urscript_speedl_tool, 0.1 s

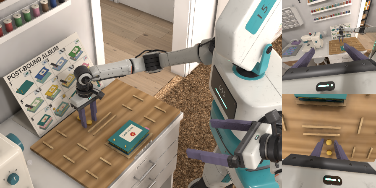R -236 1242 1221, 0 100 0, -69 0 -73, 45. L 162 798 720, -78 37 50, 56 6 83, 128. Base. Camera 1279, -1 66 75, 100 1 0

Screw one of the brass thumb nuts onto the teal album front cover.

speedl(in_tool([0.000, 0.000, 0.000, 0.00, 0.00, 0.00]), a=5) # right
rq_move(230) # right
speedl(in_tool([0.000, 0.000, 0.000, 0.00, 0.00, 0.00]), a=5) # left
rq_move(0) # left
set_base([0.000, 0.000, 0.00])
